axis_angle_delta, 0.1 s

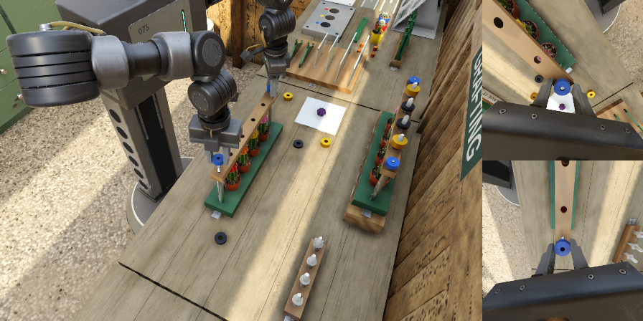R 460 -170 219, 0 0 -100, 90 45 0, 29. L 392 163 189, 0 0 -100, -71 70 0, 39. Camera 818 -540 847, -38 49 -78, 79 61 0

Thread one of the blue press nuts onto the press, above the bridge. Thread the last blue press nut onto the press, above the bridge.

right position: 0.0 0.0 -1.6; rotation: 0.64 -0.65 0.41 0.1; gripper: 0.0
left position: 0.1 0.0 0.0; rotation: 0.00 0.00 1.00 28.9
